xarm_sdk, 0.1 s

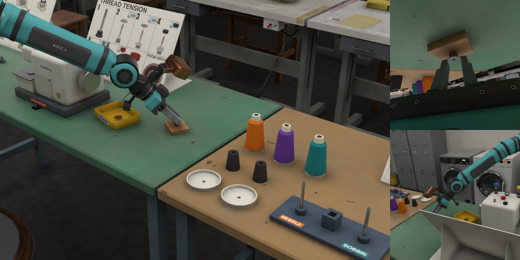R 450 -647 42, 35 -58 -74, 86 51 0, 24. Camera -930 -1293 819, 81 34 -47, 39 -92 0
arm.set_servo_cartesian([449.7, -646.6, 42.1, -179.9, 42.5, 121.0])
arm.set_gripper_position(188)

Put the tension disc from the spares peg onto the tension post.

arm.set_servo_cartesian([450.0, -646.5, 45.3, -179.9, 42.6, 121.0])
arm.set_gripper_position(0)
